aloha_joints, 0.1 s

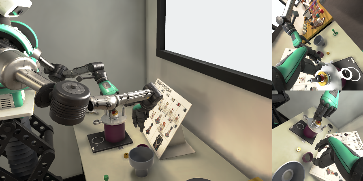R joints 59 51 -70 79 107 -66 -74, 483 -209 172, 0 0 -100, 1 100 0, 30, tips 15 24 124, 24 69 125, 6 69 125, -10 40 66, -22 39 59. L joints 36 25 -54 110 50 -70 -20, 396 -45 206, 12 1 -99, -21 98 -2, 8, tips 15 -36 124, 24 -61 125, 7 -57 125, -10 -43 56, -22 -42 51. Torso joints 370. Base. Camera 172 -972 651, 34 87 -35, 93 -37 -2
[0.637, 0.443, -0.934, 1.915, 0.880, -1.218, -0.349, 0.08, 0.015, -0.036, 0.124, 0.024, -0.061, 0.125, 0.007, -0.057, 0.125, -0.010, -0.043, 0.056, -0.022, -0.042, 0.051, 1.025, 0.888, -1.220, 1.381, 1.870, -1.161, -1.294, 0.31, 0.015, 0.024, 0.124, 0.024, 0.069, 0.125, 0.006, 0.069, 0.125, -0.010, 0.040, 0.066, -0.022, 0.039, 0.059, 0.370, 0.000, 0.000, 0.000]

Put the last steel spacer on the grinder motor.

[0.628, 0.443, -0.940, 1.908, 0.873, -1.205, -0.354, 0.00, 0.016, -0.047, 0.120, 0.023, -0.055, 0.123, 0.006, -0.053, 0.123, -0.010, -0.043, 0.056, -0.022, -0.042, 0.051, 1.025, 0.889, -1.220, 1.382, 1.870, -1.160, -1.294, 0.31, 0.015, 0.024, 0.124, 0.024, 0.069, 0.125, 0.006, 0.069, 0.125, -0.010, 0.040, 0.066, -0.022, 0.039, 0.059, 0.370, 0.000, 0.000, 0.000]
